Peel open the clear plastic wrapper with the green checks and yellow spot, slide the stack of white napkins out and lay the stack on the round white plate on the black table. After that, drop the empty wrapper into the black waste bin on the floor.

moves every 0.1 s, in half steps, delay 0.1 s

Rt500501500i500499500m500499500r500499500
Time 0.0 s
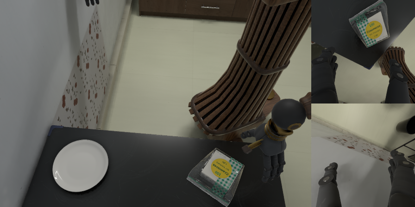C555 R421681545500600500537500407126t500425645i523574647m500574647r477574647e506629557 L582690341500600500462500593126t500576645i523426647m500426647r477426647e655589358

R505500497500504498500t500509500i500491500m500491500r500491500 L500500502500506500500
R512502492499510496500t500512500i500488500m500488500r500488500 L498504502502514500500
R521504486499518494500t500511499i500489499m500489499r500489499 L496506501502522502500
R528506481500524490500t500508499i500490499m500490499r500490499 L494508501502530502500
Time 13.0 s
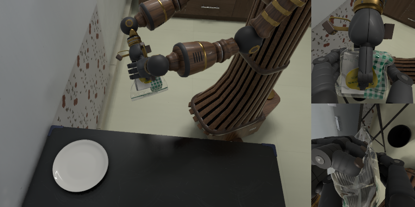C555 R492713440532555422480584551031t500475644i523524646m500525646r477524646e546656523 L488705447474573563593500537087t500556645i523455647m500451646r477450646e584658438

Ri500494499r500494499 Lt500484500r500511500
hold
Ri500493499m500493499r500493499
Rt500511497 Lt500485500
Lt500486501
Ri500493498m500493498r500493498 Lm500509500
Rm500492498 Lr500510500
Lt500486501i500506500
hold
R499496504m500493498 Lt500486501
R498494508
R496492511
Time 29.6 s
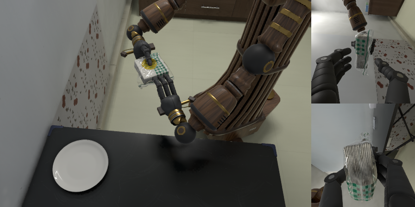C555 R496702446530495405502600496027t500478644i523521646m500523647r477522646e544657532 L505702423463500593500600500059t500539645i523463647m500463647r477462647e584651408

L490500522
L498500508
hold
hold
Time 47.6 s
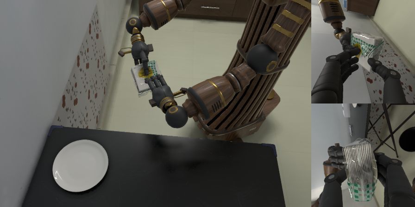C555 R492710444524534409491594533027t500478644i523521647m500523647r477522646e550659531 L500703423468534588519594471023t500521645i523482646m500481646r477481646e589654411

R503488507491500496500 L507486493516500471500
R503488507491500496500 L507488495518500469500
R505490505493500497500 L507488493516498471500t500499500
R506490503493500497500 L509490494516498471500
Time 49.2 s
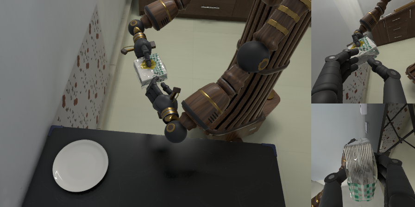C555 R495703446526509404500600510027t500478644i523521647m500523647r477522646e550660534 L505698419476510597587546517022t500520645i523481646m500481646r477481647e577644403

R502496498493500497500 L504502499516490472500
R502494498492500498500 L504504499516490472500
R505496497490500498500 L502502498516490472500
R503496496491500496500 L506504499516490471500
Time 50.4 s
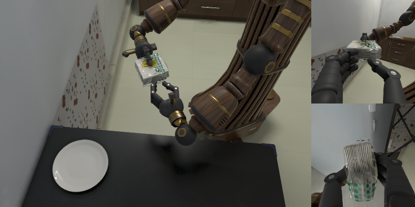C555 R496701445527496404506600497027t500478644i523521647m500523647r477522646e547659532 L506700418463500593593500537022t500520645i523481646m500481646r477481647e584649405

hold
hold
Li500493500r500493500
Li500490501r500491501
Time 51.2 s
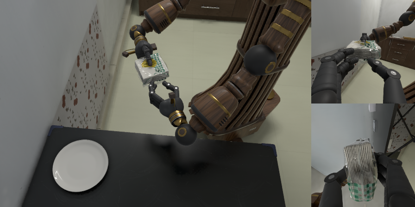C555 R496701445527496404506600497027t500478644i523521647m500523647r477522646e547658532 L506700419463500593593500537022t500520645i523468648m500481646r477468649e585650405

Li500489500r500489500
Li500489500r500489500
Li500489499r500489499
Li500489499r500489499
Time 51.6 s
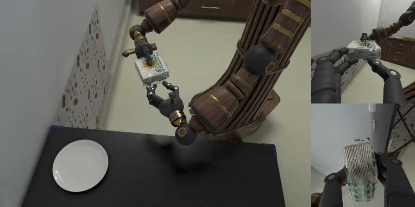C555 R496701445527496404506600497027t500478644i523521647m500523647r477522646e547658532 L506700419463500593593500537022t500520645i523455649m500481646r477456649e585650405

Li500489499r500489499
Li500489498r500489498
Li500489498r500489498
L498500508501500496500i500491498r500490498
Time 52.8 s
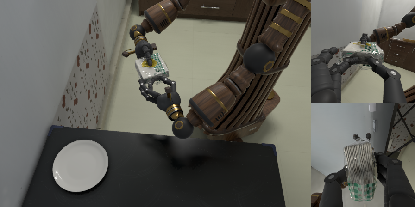C555 R496701445527496404506600497027t500478644i523521647m500523647r477522646e547658532 L504700425463500593593496537022t500520645i523430645m500481646r477429646e586652409

Li500497499r500496499
Lt500512500i500497499m500493500r500496499
Lt500517503i500498500m500489502
Lt500516502i500498500m500489502r500497499
Lt500517501i500498500m500489502r500497499
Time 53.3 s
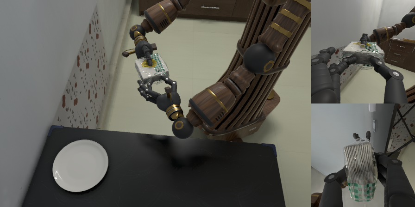C555 R496701445527496404506600497027t500478644i523521647m500523647r477522646e547658532 L504700425463500593593496537039t500530646i523426645m500474647r477424644e586652409

Lt500517500i500498500m500489501r500497499
Lt500517500i500497500m500489501
Lt500517498i500497499m500489500r500497499
Lt500514498i500496499m500489500
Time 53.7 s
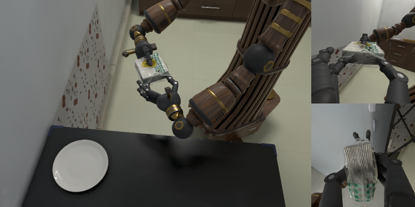C555 R496701445527496404506600497027t500478644i523521647m500523647r477522646e547658532 L504700425463500593593496537067t500548647i523423644m500463649r477421644e586652409

Lt500512499i500496499m500489500r500497499
Lt500508499m500489499r500497499
Lt500508499i500496498m500489499
Lt500508499m500489498r500498499
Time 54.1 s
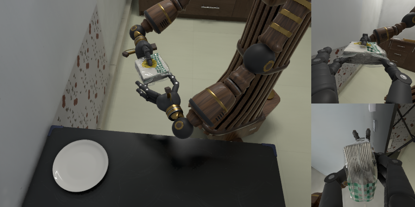C555 R496701445527496404506600497027t500478644i523522647m500523647r477522646e547659532 L504700425463500593593496537087t500557646i523419643m500452648r477417642e586652409

Lm500489499
Lm500490499
Lm500491499
L502500500t500504500m500491499
L502500502
hold
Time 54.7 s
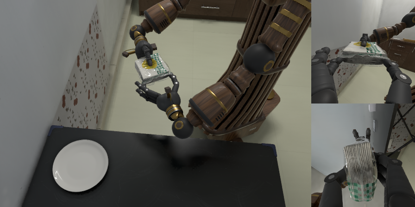C555 R496701445527496404506600497027t500478644i523522647m500523647r477522646e547658532 L504700425463500593593496537098t500560646i523416642m500444648r477416642e586652409

L500500502
L499500504t500503499
L499500506
hold
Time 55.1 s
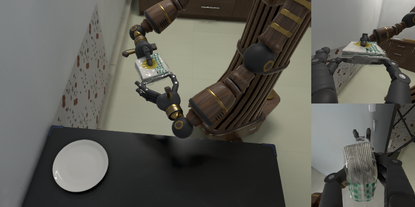C555 R496701445527496404506600497027t500478644i523522647m500523647r477522646e547658532 L504700426463500593593496537099t500559646i523416642m500443648r477416642e586652409

L500498502
L500498502
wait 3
L497500504
L497500507
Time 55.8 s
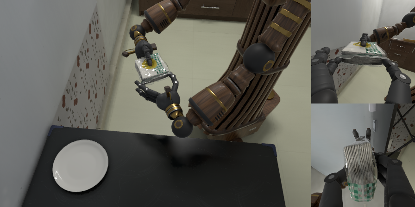C555 R496701445527496404506600497027t500478644i523522647m500523647r477522646e547659532 L503700426463500593593496537100t500559646i523416642m500442648r477416642e586652410

L496498511
L495498513
L495498513m500496499
Rm500489497 L495500513
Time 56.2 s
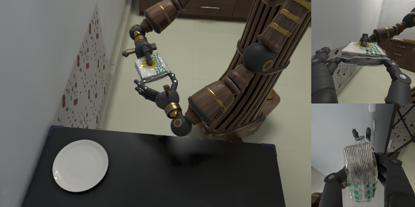C555 R496701445526496404506600497027t500478644i523521647m500523647r477522646e547659532 L503700428463500593593496537101t500559645i523416642m500441648r477416642e585652411

hold
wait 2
Li500503501r500502501
Li500507503r500508503
Li500511505r500511505
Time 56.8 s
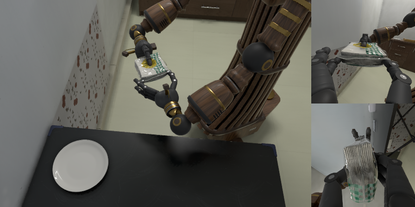C555 R496701445526496404506600497027t500478644i523521646m500523647r477522646e547659532 L502700429463500593593496537102t500560645i523418642m500441647r477417642e585653411

Li500511505r500511505
Li500511504r500511504
Li500511504r500511504
Li500509503r500509503
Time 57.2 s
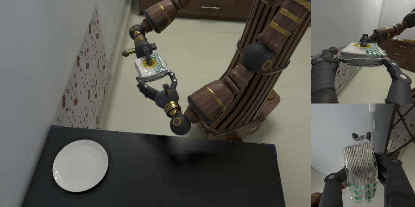C555 R496701445526496404506600497027t500478644i523521646m500523647r477522646e547659532 L502700429463500593593496537102t500560645i523430647m500441647r477430647e585653411

Lt500503500i500507502r500507502
hold
Lt500504499i500503500r500503500
Li500503500r500503500
Li500503500r500503500
Lt500503500i500503500r500503500
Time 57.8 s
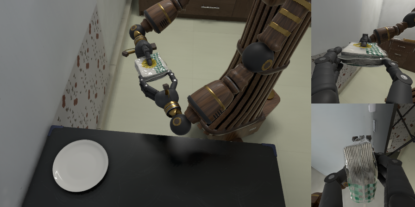C555 R496701445527496404506600497027t500478644i523521646m500523647r477522646e547659532 L502700429463500593593496537102t500561645i523441650m500441647r477441650e585653411

Li500503500r500503500
L499500504i500503500r500503500
L500498502i500504500r500503500
Lr500503500
Li500504499r500503499
L499500506r500503499
L498500508i500504499r500503499
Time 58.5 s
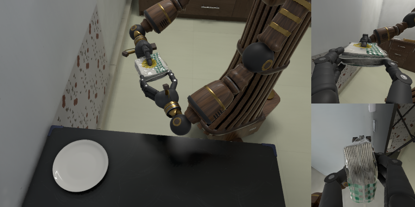C555 R496701445527496404506600497027t500478644i523521646m500523647r477522646e547659532 L502700428463500593593496537102t500561646i523446649m500442647r477447649e585653411

L498500510i500505499r500504499
L497500514i500505499r500505499
L495500515i500506499r500505499
L495500517i500506499r500505499
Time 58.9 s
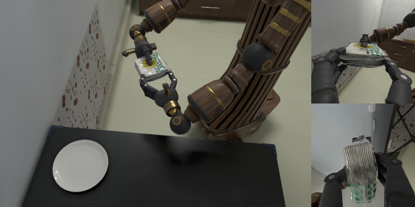C555 R496701446527496404506600497026t500478644i523521646m500523647r477522646e547659532 L502700430463500593593496537102t500561646i523450648m500442647r477452648e586653412

L495500517t500503499i500506499r500505499
L495500517i500506499r500505499
L495500515
Lt500503500
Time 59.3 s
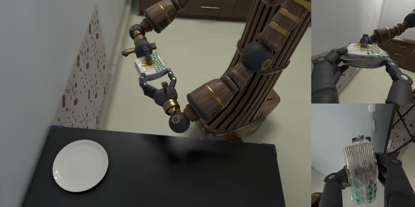C555 R496701446526496404506600498026t500479643i523521646m500523647r477521646e547659533 L501700431463500593593496537103t500563645i523455647m500442647r477456647e585653413

Li500504500
Lr500502500
L500500508t500488500i500505500m500504499r500505500
L502500500t500482500m500510500
L506500491i500505500m500511500
L507498483t500498500i500505500m500513500r500505500
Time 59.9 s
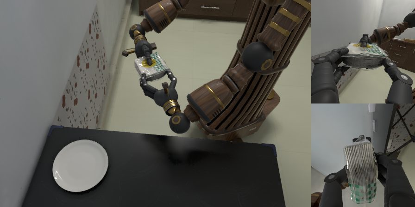C555 R496701446526496404506600497026t500479643i523521646m500523647r477521646e547659533 L501700430463500593593496537094t500557645i523457647m500445646r477460647e585653412

L508500481i500505500m500513500r500505500
L507500483i500505500m500513500
L507498487i500504500m500513501
L506498489t500494500i500501500m500502501
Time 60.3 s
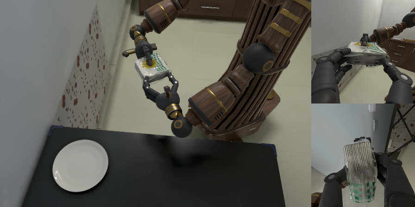C555 R496701445527496404506600497027t500478644i523521647m500523647r477521646e547659532 L503700426463500593593496537085t500557645i523463647m500454646r477464647e585652410

L506500491t500485500i500504499m500503500r500505499
L506500489t500490500i500501500m500505500r500500499
L507498485t500486500r500499500
L508498481t500489500m500505500
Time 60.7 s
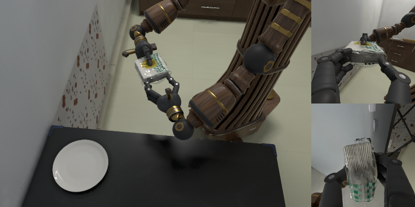C555 R496701445527496404506600497027t500478644i523522647m500523647r477522646e547658532 L504700423463500593593496537071t500547645i523465646m500458647r477467646e585651408

L507500483500500502500t500496500m500505500
L504500491497500507500t500495500m500505500
L503498496493500517500t500494499i500504500r500503500
L503498496489500526500t500499500i500501500m500501500r500500499
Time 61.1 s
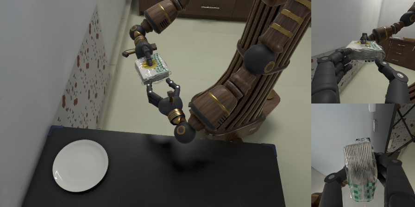C555 R496701445527496404506600497027t500478644i523522647m500523647r477522646e547658532 L505700421463500593593501537058t500539645i523465647m500464647r477465647e585650406

L503500494488500532500t500499500m500501500r500499500
L503500496488500532500i500498500r500499500
L503498496488500532500i500499500
L503498496487500534500
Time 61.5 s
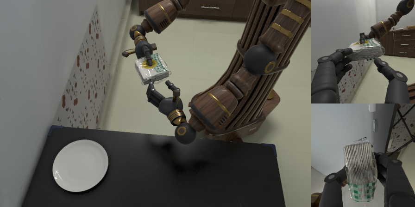C555 R496701445527496404506600497027t500478644i523522647m500523647r477522646e547658532 L506700420463500593590526536055t500537645i523466647m500465647r477465646e585650406

L501500496485500534500
L500500498486500532500
L502498498488500532500
L502498500487500534500
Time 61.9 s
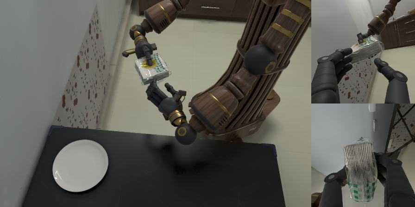C555 R496701445527496404506600497027t500478644i523522647m500523647r477522646e547658532 L506700419463500593578554531055t500537645i523465647m500465647r477465646e585650405

L500500500487500534500
L500500500488500532500
L500498500486500532500
L502500500485500534500
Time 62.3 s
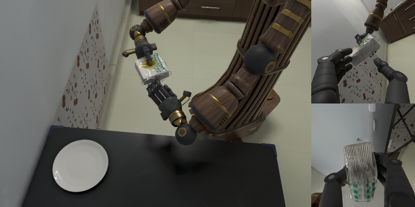C555 R496701445527496404506600497027t500478644i523522647m500523647r477522646e547658532 L506700419463500593562575525055t500537645i523465647m500465647r477465646e585650405

L502500502487500534500
L500498502488500532500
L499498504488500532500
L499500504487500534500
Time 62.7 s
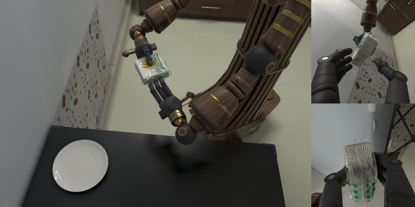C555 R496701445527496404506600497027t500478644i523522647m500523647r477522646e547658532 L506700419463500593543589517055t500537645i523465647m500465647r477465646e585650405

L499500504485500534500
L499500504486500532500
L501500504488502530500
L499500504491500527500
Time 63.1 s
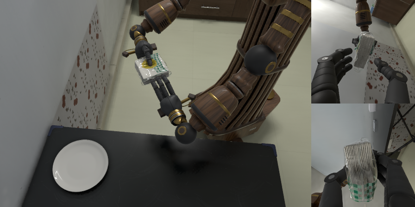C555 R496701445527496404506600497027t500478644i523522647m500523647r477522646e547658532 L506700420463500593519598508055t500537645i523465647m500465647r477465646e586650406

L498498502492500521500
L500500502493500515500
L500498502496500511500
hold
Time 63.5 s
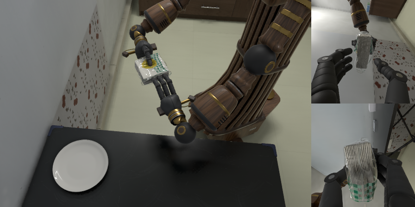C555 R496701445527496404506600497027t500478644i523522647m500523647r477522646e547658532 L506700420463500593504600501055t500537645i523465647m500465647r477465646e585650406

hold
hold
L498502510
L494504521
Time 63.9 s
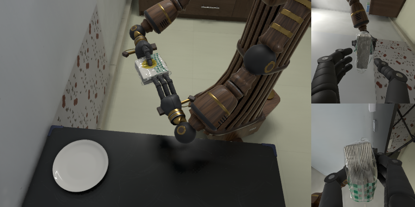C555 R496701445527496404506600497027t500478644i523522647m500523647r477522646e547658532 L505700421463500593503600501055t500537645i523465647m500465647r477465646e585650406

L490502529
L488500528
L491498525
L492496519
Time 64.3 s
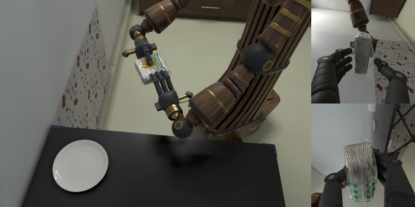C555 R496701445527496404506600497027t500478644i523522647m500523647r477522646e547658532 L503701426463500593503600501055t500537645i523465647m500465647r477465646e585652409

L496498511
hold
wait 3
Lt500495500i500505500m500505500r500505500
Lt500488500i500512500m500512500r500512500
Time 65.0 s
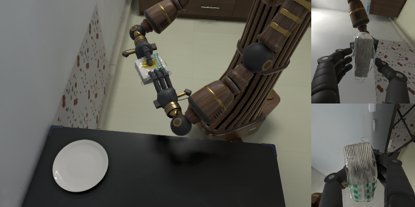C555 R496701445527496404506600497027t500478644i523522647m500523647r477522646e547658532 L502700428463500593503600502055t500537645i523465647m500465647r477465646e585653411

L500500502t500495499i500503500m500503499r500502500
Lt500487497i500506499m500506499r500506499
Lt500481495i500510498m500510498r500509498
Lt500482495m500511498r500511498
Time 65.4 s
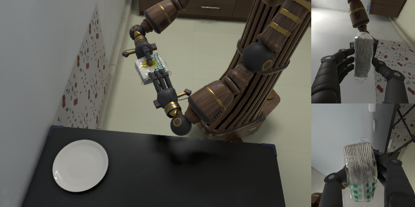C555 R496701445527496404506600497027t500478644i523522647m500523647r477522646e547658532 L502700429463500593503600502040t500529644i523472647m500472646r477472646e585653411

Lt500485496i500510498m500510498r500510498
Li500509498m500509498r500509498
L499498504t500490497i500507499r500507499
L498498508t500492498i500506499m500507499r500505499
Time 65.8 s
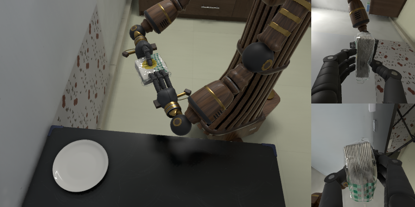C555 R496701445527496404506600497027t500478644i523522647m500523647r477522646e547658532 L502700429463500593503600502026t500521643i523478646m500477646r477478646e585653411

L498500512t500495499i500504500m500505500r500504500
L495500513t500496500i500503500m500504500r500503500
L495500517t500498500r500502500
L494500519t500498500i500503500m500503500
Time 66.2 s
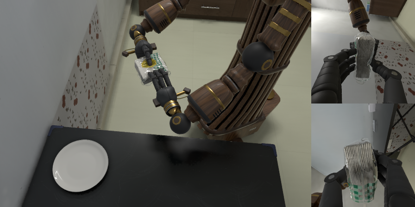C555 R496701446526496404506600498027t500478644i523521647m500523647r477522646e547659532 L502700430463500593503600501028t500522644i523477647m500477647r477477646e585653412

L493500523t500498500r500502500
L491500525t500499500i500502500
L491500525m500503499r500502500
L491498525m500503499r500502500
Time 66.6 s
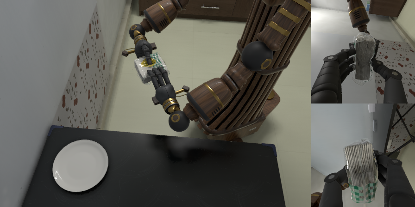C555 R496701446526496404506600498026t500478644i523521646m500523647r477522646e547659533 L501700433463500593503600501031t500525645i523476647m500476647r477476647e586654414

L494498521
L495500517t500498500
Lt500497499i500503499
Lt500496499
